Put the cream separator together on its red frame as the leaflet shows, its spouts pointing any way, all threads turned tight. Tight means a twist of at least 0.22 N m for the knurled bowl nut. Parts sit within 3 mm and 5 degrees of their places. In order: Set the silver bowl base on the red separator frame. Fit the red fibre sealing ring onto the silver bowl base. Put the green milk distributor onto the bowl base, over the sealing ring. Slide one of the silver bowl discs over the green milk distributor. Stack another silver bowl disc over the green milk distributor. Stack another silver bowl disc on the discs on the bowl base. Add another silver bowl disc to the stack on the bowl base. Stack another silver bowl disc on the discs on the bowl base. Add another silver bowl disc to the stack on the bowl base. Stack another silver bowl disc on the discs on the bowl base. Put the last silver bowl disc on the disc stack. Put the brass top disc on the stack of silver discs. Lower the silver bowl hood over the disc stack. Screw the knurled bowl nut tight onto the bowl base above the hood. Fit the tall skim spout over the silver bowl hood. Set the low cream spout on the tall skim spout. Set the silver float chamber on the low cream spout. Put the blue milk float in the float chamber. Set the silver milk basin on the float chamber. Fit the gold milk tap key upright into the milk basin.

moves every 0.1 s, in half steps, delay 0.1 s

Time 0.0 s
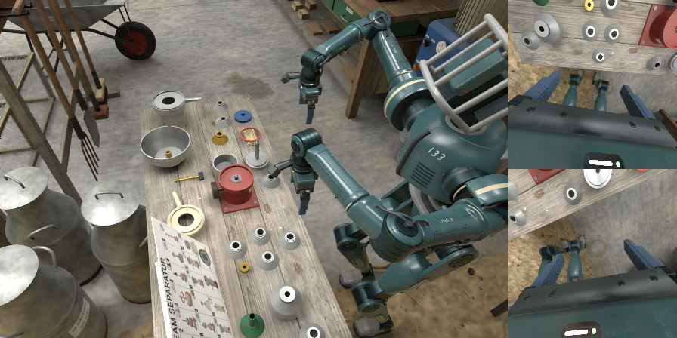C547 R548704513500600501490499600110e609641556 L531704411501600500490500599110e571657349

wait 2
R500500503
R502498506500502500500
R504498512498506501500
R506498515498508501500e515504507
R506498518498508501500e518504507
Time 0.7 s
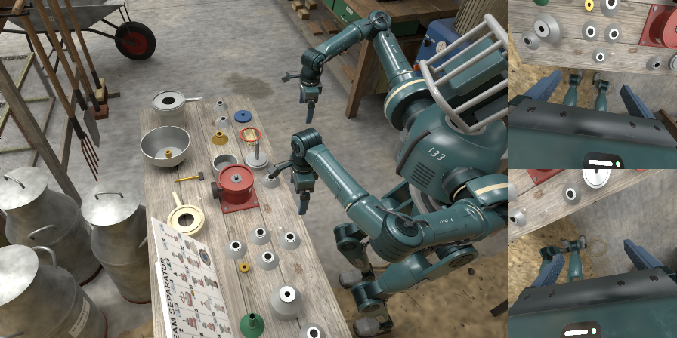C547 R549704514499600500493500600110e611642558 L531704411501600500490500599110e571657349

R507498520498508501500e520506507
R509500523498510501500e523512511
R511500524496512501500e527514513
R511500524496512501500e528518514
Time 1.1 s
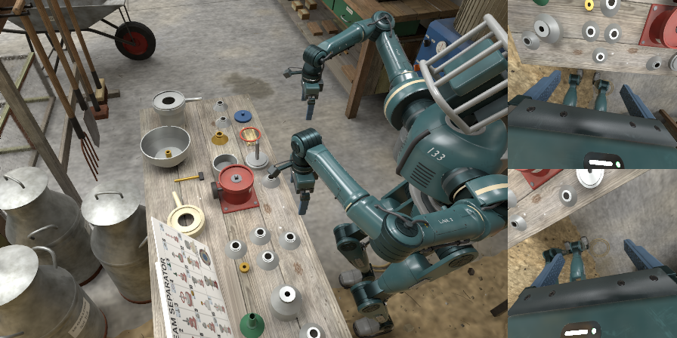C547 R551704519498600498500502600110e616645560 L531704411501600500490500599110e571657349

R512502523496512501500e525522514
R513506520493512500500e526528515
R513508518492512499500e526530515
R513510515492512499500
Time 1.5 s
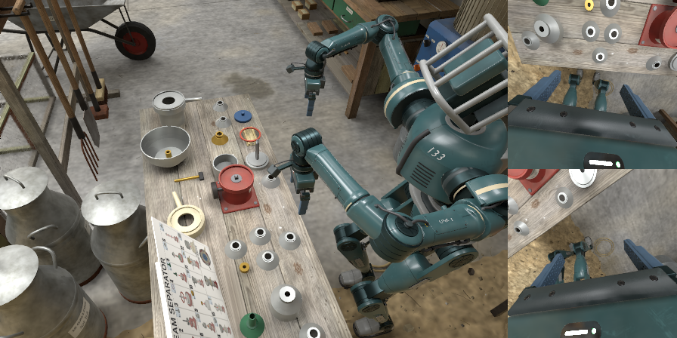C547 R553704523497600494508506600110e620649562 L531704411501600500490500599110e571657349

R513512510492510499500e520536513
R512514503490508500500e517540513
R510516497489506498500e511544512
R506516491489504498500e502546509
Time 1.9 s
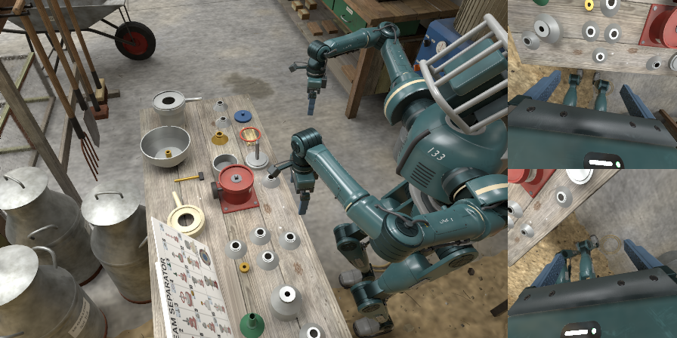C547 R556707525497599486516514598110e625659566 L531704411501600500490500599110e571657349

R504516485490502497500e496548508
R502516479490500497500e489544506
R498514474492498499500e485540503
R496512471493496498500e480536503
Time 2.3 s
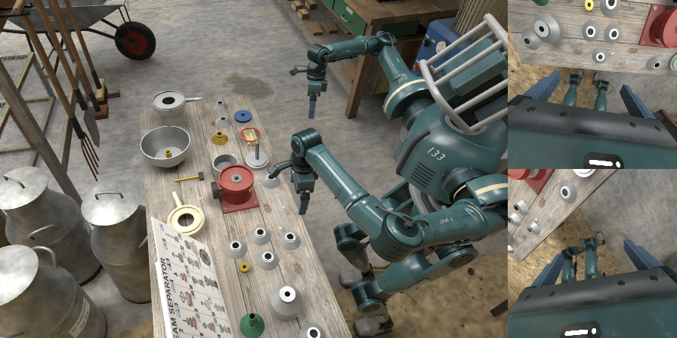C547 R556710522499598479517520596110e624666567 L531704411501600500490500599110e571657349

R495510469493494498500e470534500
R492506466496492498500e469532498
R493504463499490498500e465526496 Le501498502
R493500463500490500500e464516495
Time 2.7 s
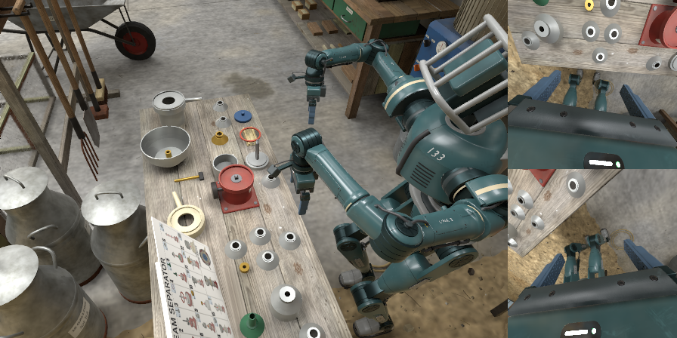C547 R555713515501597475513524596110e616675566 L531704411501600500490500599110e571657349

R491496464503488500500e462508493 Le501498502
R491496467504488499500e461504494
R489490468506488501500e457498492
R491490472508488501500e460494490
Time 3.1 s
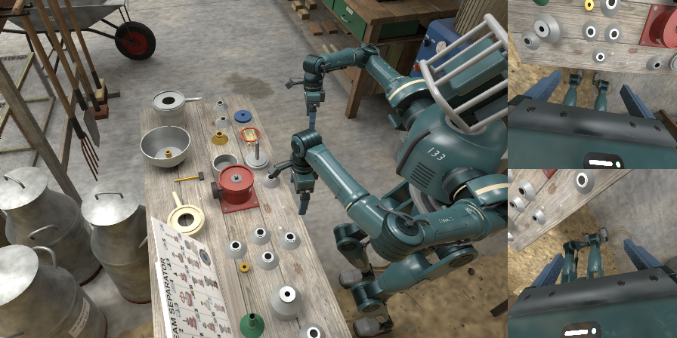C547 R554712508503597477506523597110e610677565 L531704411501600500490500599110e572657349

R492490476508490501500e466490488 Le500500500
R492490479510492503500e469484488 Le500500500
R493488483510492503500e472482489 Le500502500
R495488486511492502500e473480487
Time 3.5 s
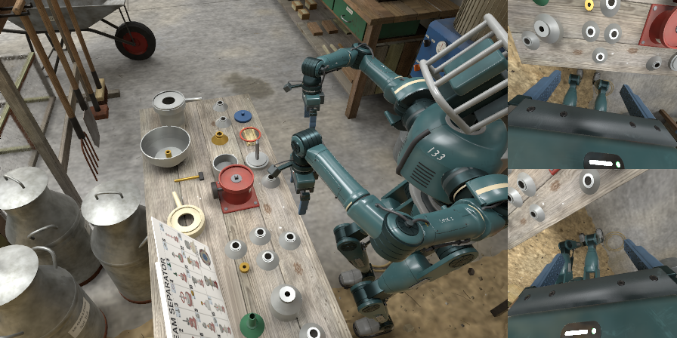C547 R552710503503599484498516599110e603674562 L531704411501600500490500599110e572657349

R494488489511494502500e477480489
R494488492511494502500e481480491
R496488495510494503500e483484490
R496490495510496503500e487482492
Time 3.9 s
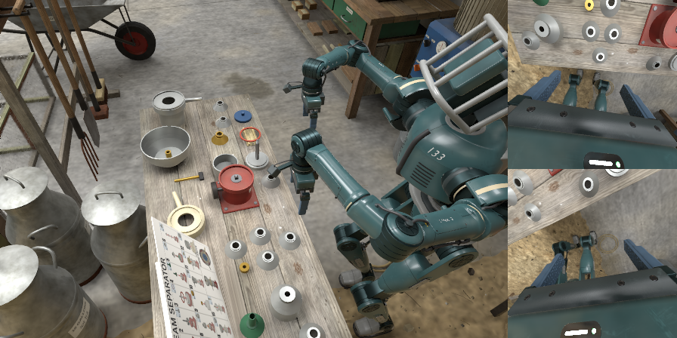C547 R550707500502600493492507599110e597669559 L531704411501600500490500599110e572657349

R496492498508498504500e490484493
R497492500507498502500e494486495
R500494500506498501500e495490496
R500496500e499490498
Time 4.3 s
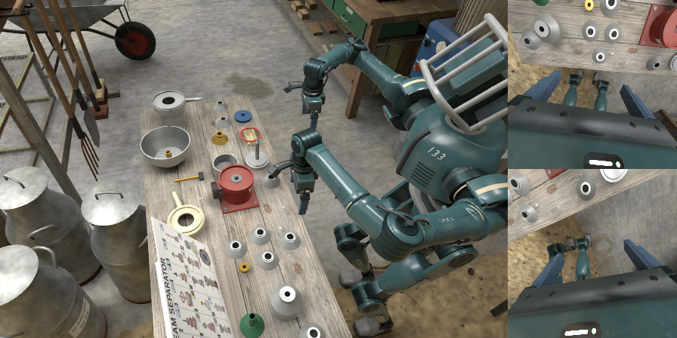C547 R550705500500600498490502600110e595667558 L531704411501600500490500599110e572657349

Re499496498
hold
hold
hold
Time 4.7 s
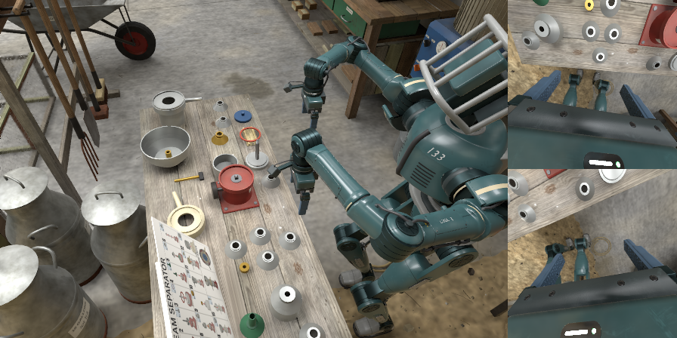C547 R550705500500600500490500600110e595666558 L531704411501600500490500599110e572657349

L504500482500496500500
L510500463500490500500
L515502437500482500500
L519502419500476500500
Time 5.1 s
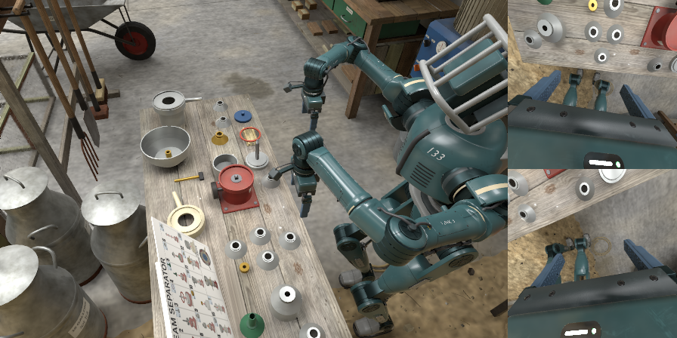C547 R550705500500600500490500600110e595666558 L533704406501600500485500599110e574657342

L524502401500472500500
L526500391500470500500
L527502388500470500500
L527502388500470500500
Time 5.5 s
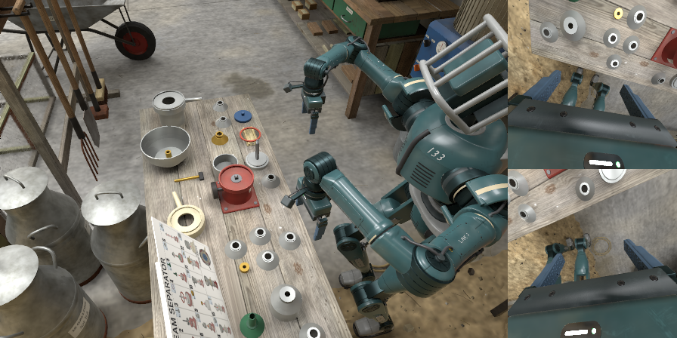C547 R550705500500600500490500600110e595666558 L537705387501600500467500594110e583659329

L527502388500468500500
L525502389500468500500e574508438
L524502401500472500500
L521502415500476500500
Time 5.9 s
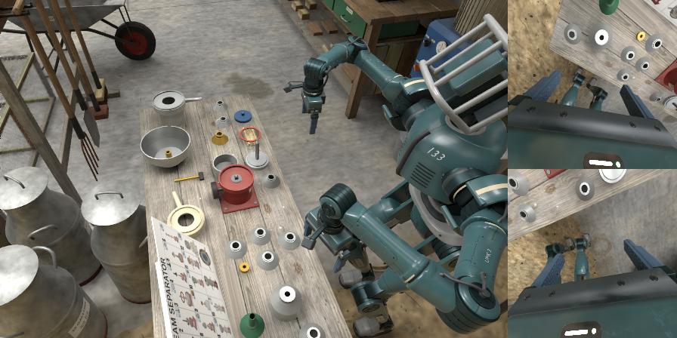C547 R550705500500600500490500600110e595666558 L543705363500600501446499584110e598662313

L516500438499484498500
L510500460499490498500
L503500480498494501500
hold
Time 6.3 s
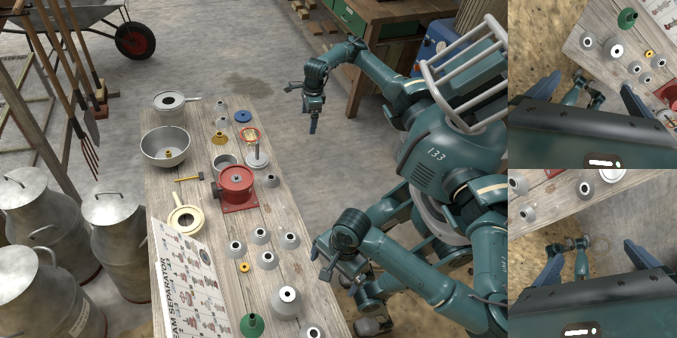C547 R550705500500600500490500600110e595666558 L547705349500600501435500576110e608664307

hold
hold
B500499500
B502496501
B504493502
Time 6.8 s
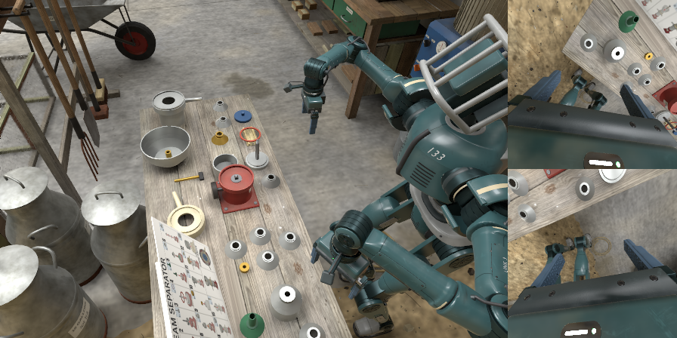C547 R550705500500600500490500600110e595666558 L547705349500600500435500576110e608664307

B505489503
B507484504
B508480505
B510477506
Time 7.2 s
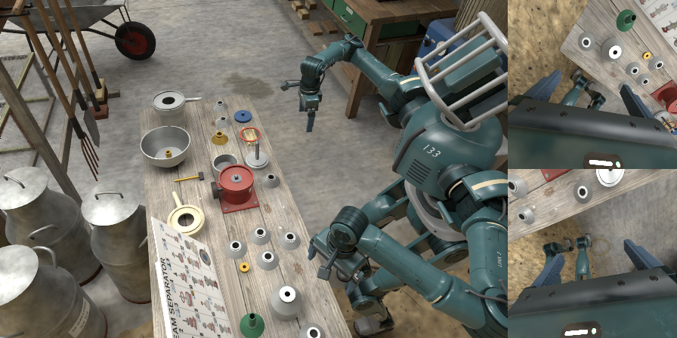C547 R546705504500600500489500599110e589666564 L545705353499600500434500575110e606664313

B512474506
B513471507
B514469508
B515467509
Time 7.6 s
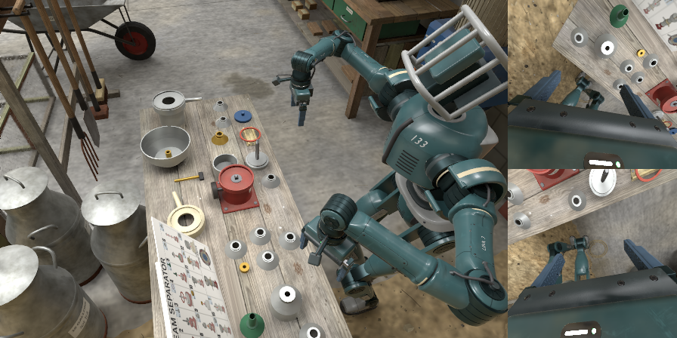C547 R539705512500600500487500599110e583666571 L541705361500600500433500574110e603664321

B516465509
B517463509
B517462509
B517462510
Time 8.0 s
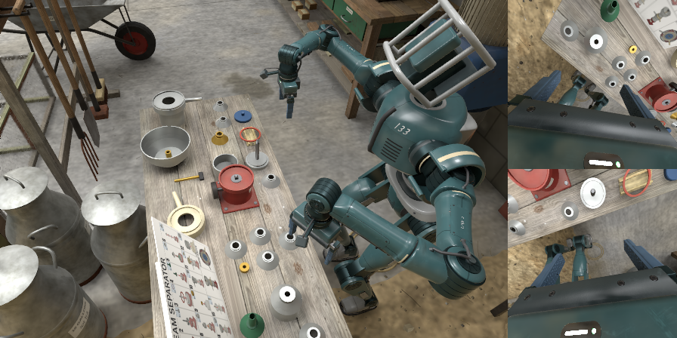C547 R527705525500600500484500599110e568666587 L533705374500600500430500572110e596664338

B517462510
B518461510
B517462509
B517463509
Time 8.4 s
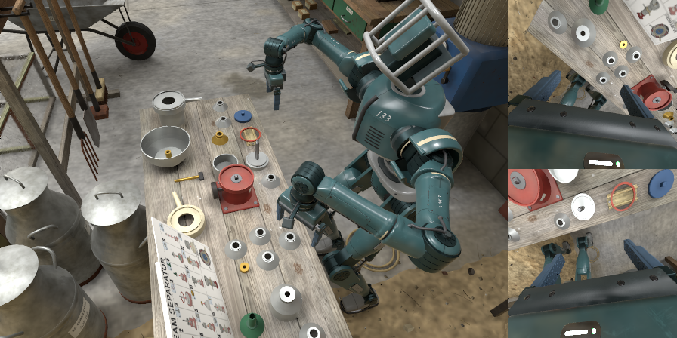C547 R516705537500600500481500598110e554666601 L526705386500600500428500570110e590664352

B516465509
R499500498 B515467509
B514469508
B513471507
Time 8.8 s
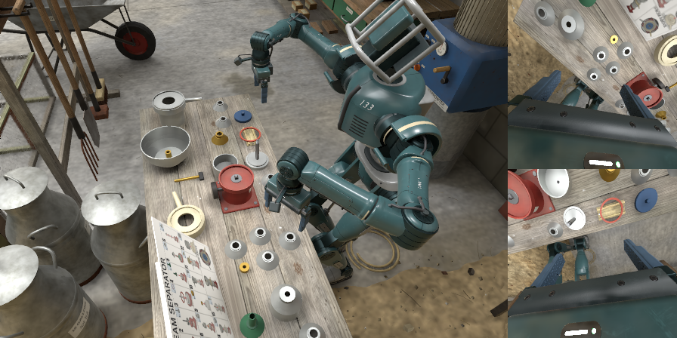C547 R504705547500600500479500598110e541666612 L519705397500600500426500568110e584664364

B511474507
B510478506
B509481505
B507484504
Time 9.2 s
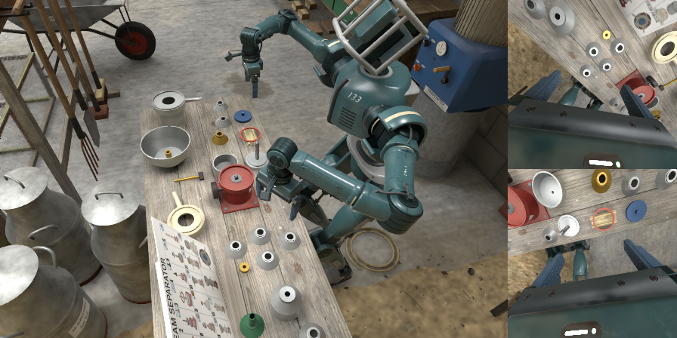C547 R497705554500600500477500597110e534666618 L514705404500600500425500566110e581664371

B505488503
B503493502
B502497501
hold
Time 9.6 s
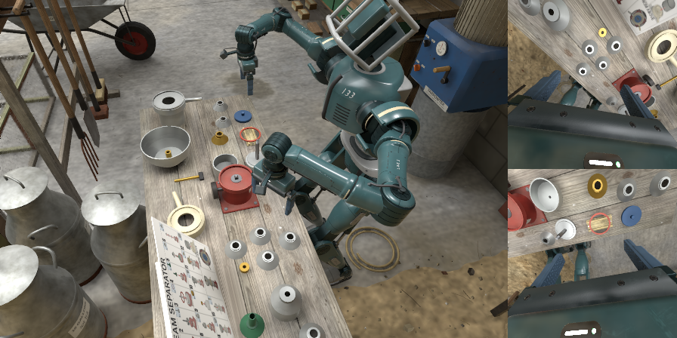C547 R493705558500600500476500597110e529666622 L512705408500600500425500566110e578664375

hold
hold
R500502500 L500502500
R500510500e500510500 L500510500e500510500
R500524500e500524500 L500524500e500524500
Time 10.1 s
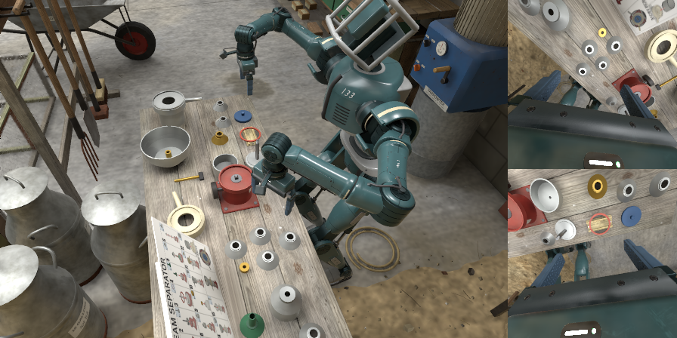C547 R493705558500600500476500597110e529666622 L512705408500600500425500566110e578665375

R500538500e500538500 L500538500e500538500
R500550500e500544500 L500550500e500546500
R500552500e501546502 L500552500e502546499
R500544500e500542500 L500546500e500542500
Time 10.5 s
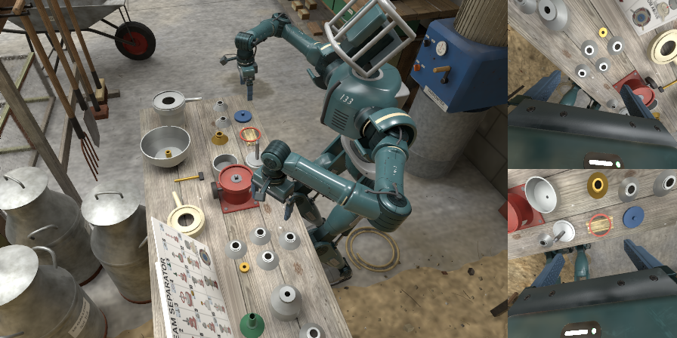C547 R493715558500600500476500597110e530675622 L512715408500600500425500566110e578674375

R500542500e500542500 L500542500e500542500
R500540500e500542500 L500540500e500542500
R500542500e500542500 L500540500e500542500
R500540500e500540500 L500540500e500540500
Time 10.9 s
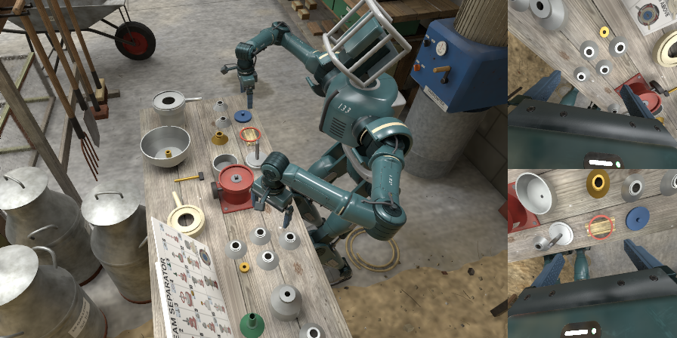C547 R493724558500600500476500597110e530684622 L512724408500600500425500566110e578683375

R500540500e500540500 L500540500e500540500
R500538500e500540500 L500538500e500540500
R500532500e499538498 L500532500e498538501
R500518500e499526498 L500518500e498526501
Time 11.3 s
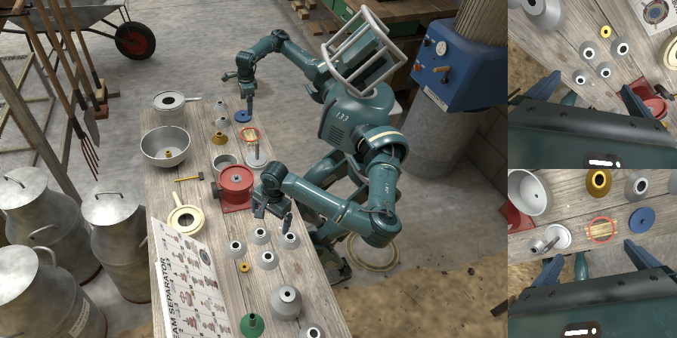C547 R493732558500600500476500597110e530693622 L512732408500600500425500566110e578691375

hold
hold
R500500500
hold
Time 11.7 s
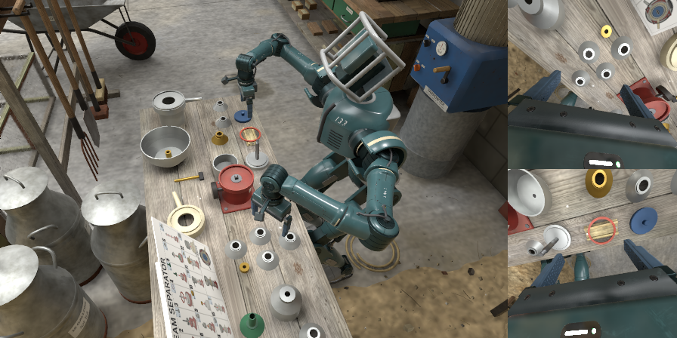C547 R493734558500600500476500597110e529694622 L512734408500600500425500566110e578692375

hold
R504506485500496500460
R511510467500492500460
R518516444500488500460
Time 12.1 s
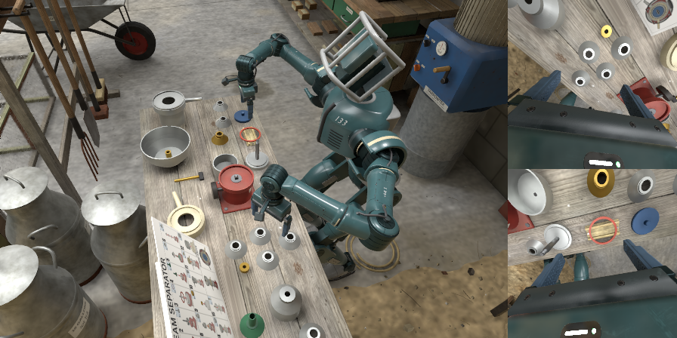C547 R494735554500600500473500596099e528694620 L512734408500600500425500566110e578692375

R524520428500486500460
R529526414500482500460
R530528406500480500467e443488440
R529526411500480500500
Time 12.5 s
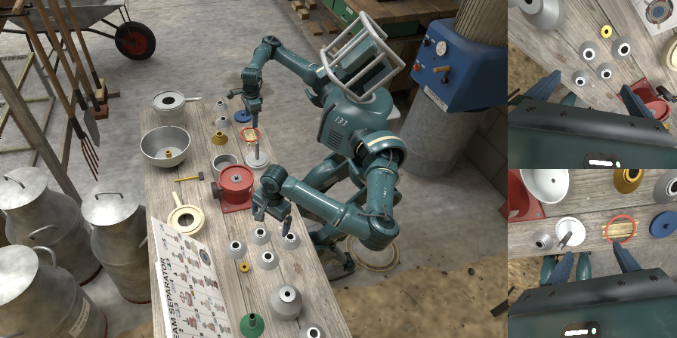C547 R500740537500600500461500592063e517692610 L512734408500600500425500566110e578693375

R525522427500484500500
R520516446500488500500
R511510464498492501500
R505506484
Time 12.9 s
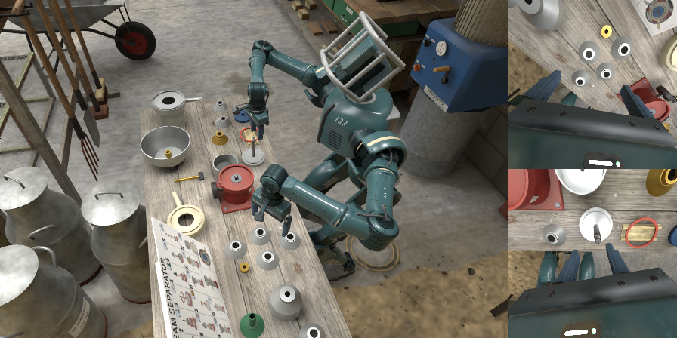C547 R504743525500600501453499588048e510691600 L512734408500600500425500566110e578693375

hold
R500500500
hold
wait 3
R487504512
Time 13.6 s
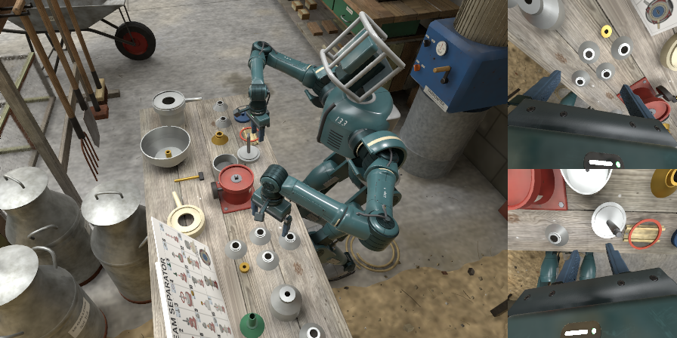C547 R504744524500600500452500588048e509692599 L512734408500600500425500566110e578693375

R475506526
R464508539
R460510544
R468520534
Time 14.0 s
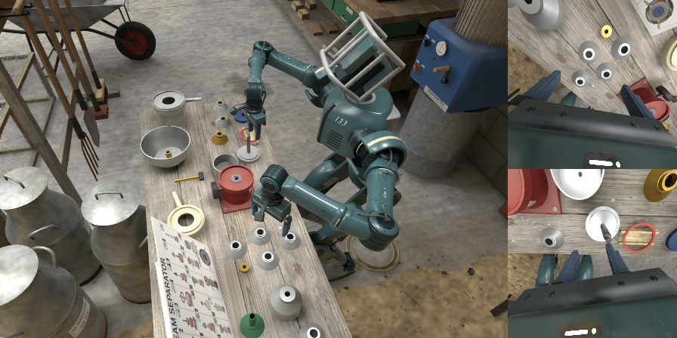C547 R499745530500600500452500588048e512694605 L512734408500600500425500566110e578693375

R480530520
R492546509e501512502
R498558504500500500482
R501560502
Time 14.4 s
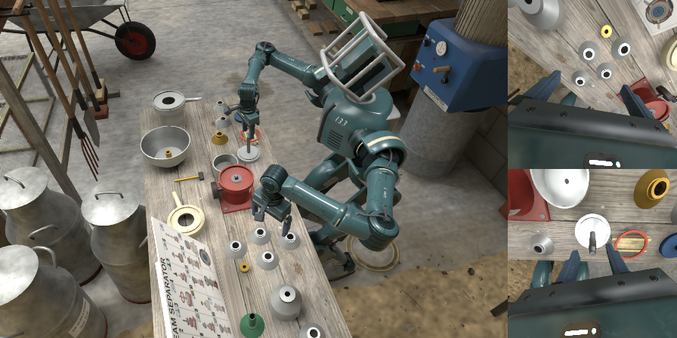C547 R495751533500600500452500588048e513696606 L512734408500600500425500566110e578693375

R500552500
R502538499
R502526499
R500514500
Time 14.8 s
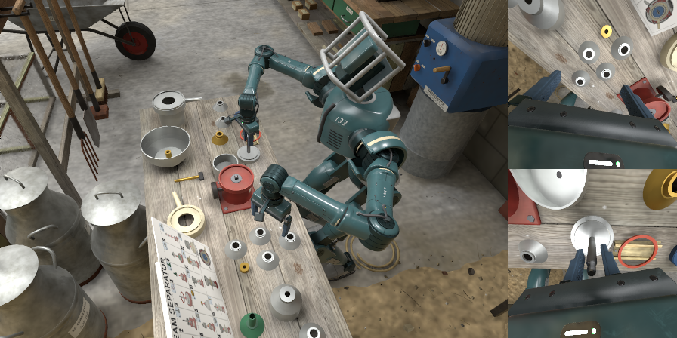C547 R495763534500600500452500588030e513701606 L512734408500600500425500566110e578693375

hold
hold
R500498500500500500470
hold
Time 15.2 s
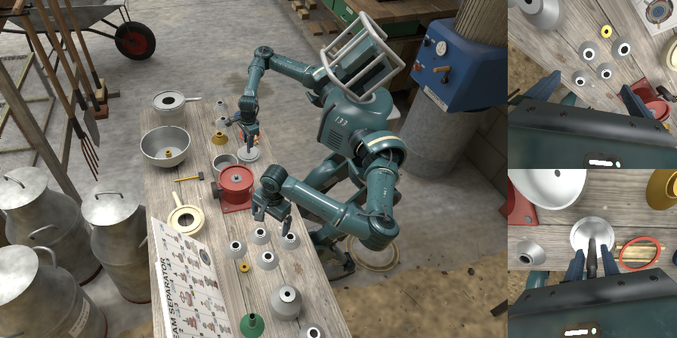C547 R495764534500600500452500588030e513701606 L512734408500600500425500566110e578693375

hold
hold
hold
hold
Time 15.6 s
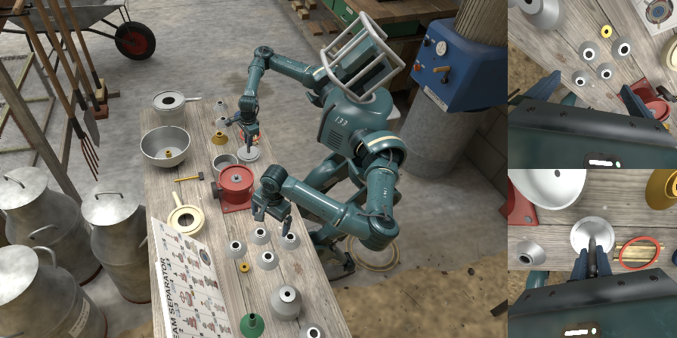C547 R495764534500600500452500588016e513701606 L512734408500600500425500566110e578693375

R500482500
R499462498
R496434495
R496412488
R491404464e482454466
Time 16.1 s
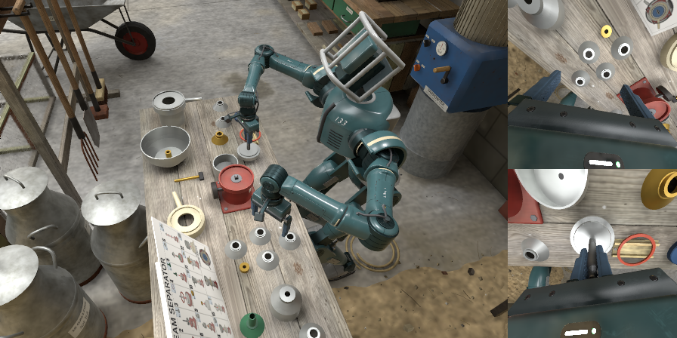C547 R495754533501600500452500588016e513697606 L512734408500600500425500566110e578693375

R486412438e469450441
R479430414
R476448401
R476462393
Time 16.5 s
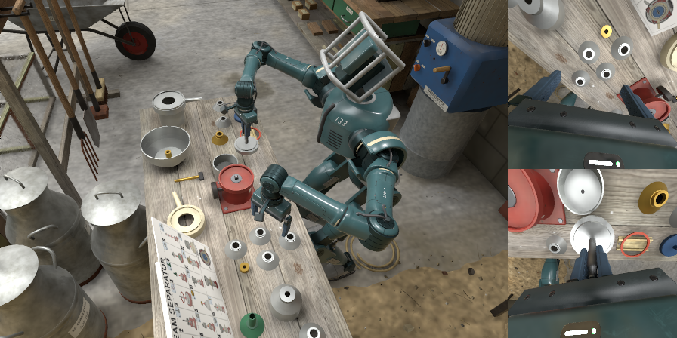C547 R491738519501600500452500588016e505688589 L512734408500600500425500566110e578693375

R475470392
R474478390
R475486392
R476494401500498503500e494490400
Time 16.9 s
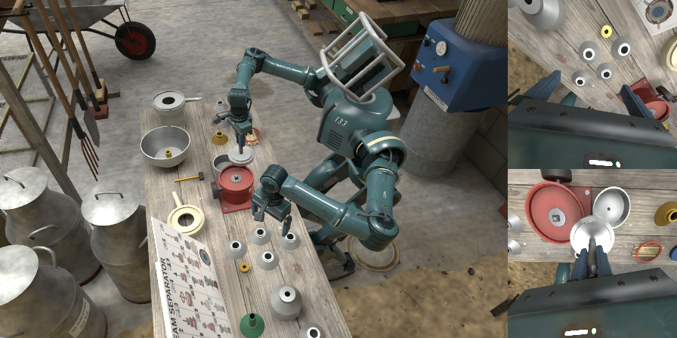C547 R486732495501600500452500588016e500686566 L512734408500600500425500566110e578693375

R480498415e500492413
R485498439e502498436
R489498461e504500458
R493496483
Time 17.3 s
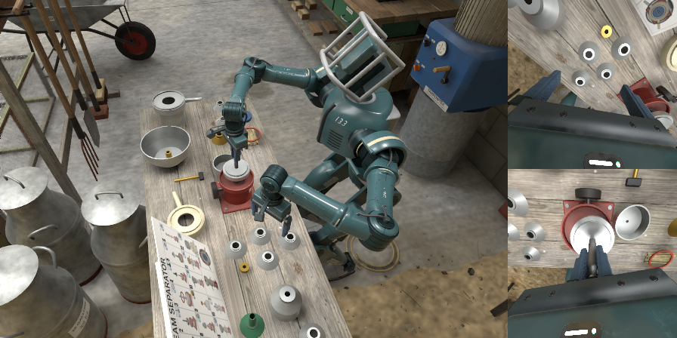C547 R483732479500600500451500587016e500685551 L512734408500600500425500566110e578693375

hold
R500496500
hold
hold
hold
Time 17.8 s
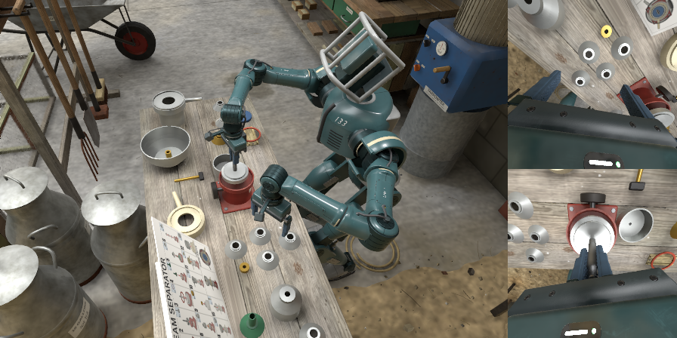C547 R482732477500600500451500587016e500685550 L512734408500600500425500566110e578693375

hold
R504506499502500499500
R506514498
R506514498
R502510499
R500510500
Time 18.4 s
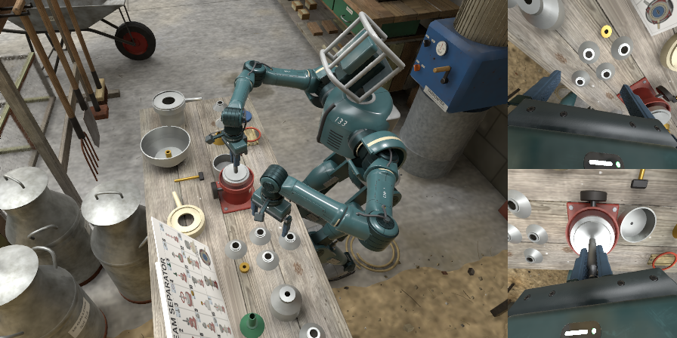C547 R483735477501600501451500587016e500686550 L512734408500600500425500566110e578693375

R501510502
R500512500
R500510500
hold
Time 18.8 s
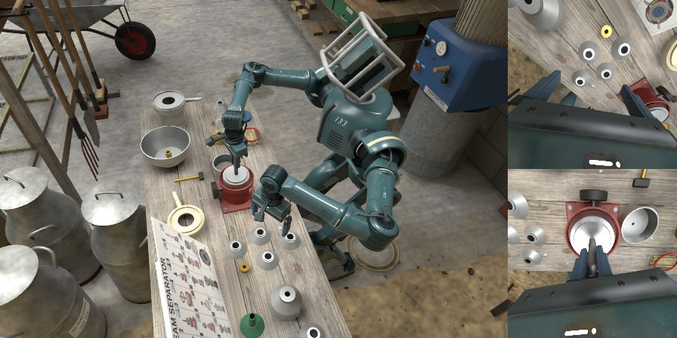C547 R483738477501600501451500587016e500688550 L512734408500600500425500566110e578693375

hold
R500498500
hold
hold
hold
R500496500
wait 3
R500496500500500500513
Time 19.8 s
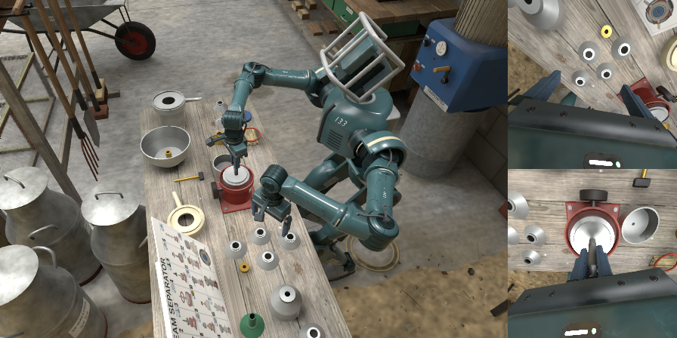C547 R483738477501600501451500587016e500688550 L512734408500600500425500566110e578693375

R500500500
hold
hold
hold
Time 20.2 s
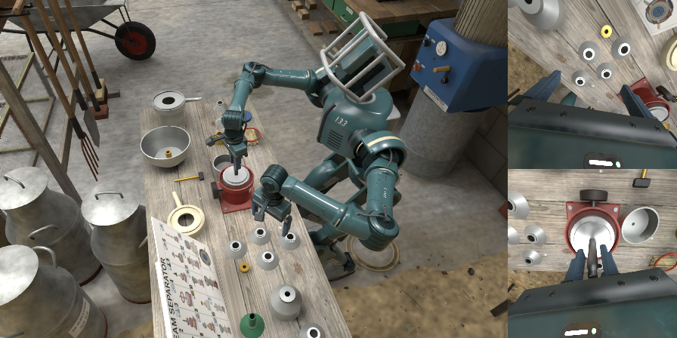C547 R483738477501600501451500587029e500688550 L512734408500600500425500566110e578693375

hold
R500484500
R500464500
R501434504
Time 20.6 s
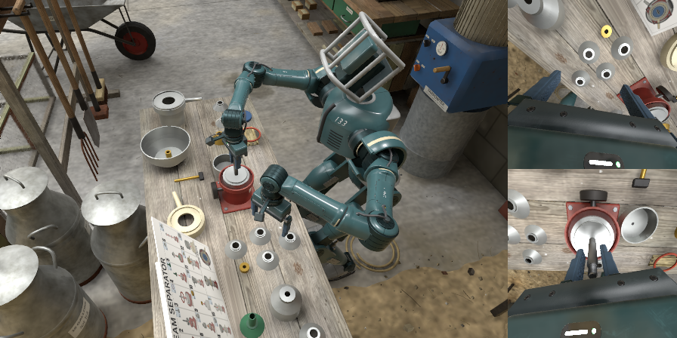C547 R483736477501600501451500587029e500687550 L512734408500600500425500566110e578693375

R503416515500500500540
R509426546500500500540
R517458580500500500540
R519496603502500499540
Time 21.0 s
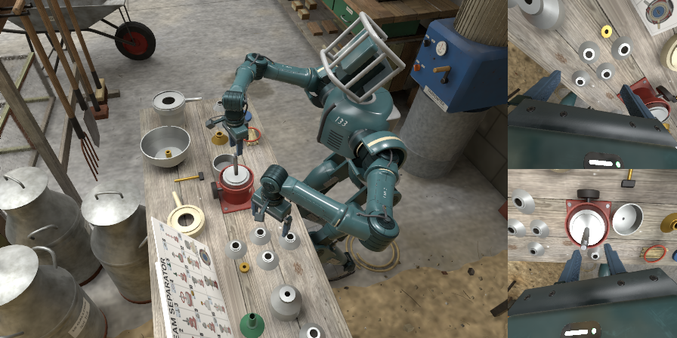C547 R485721484500600501451500587047e501680553 L512734408500600500425500566110e578693375

R520526612500502497540
R522550611502514489540
R521562606503526480540e515536601
R520568602503532478500e521538592
